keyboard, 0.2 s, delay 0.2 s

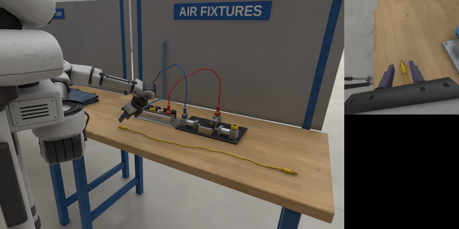R -227 428 1079, -58 73 35, 52 0 85, 40. Camera 490, 1 35 94, 100 -2 0

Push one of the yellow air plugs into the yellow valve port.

> a2 f17 w1 q1 x12
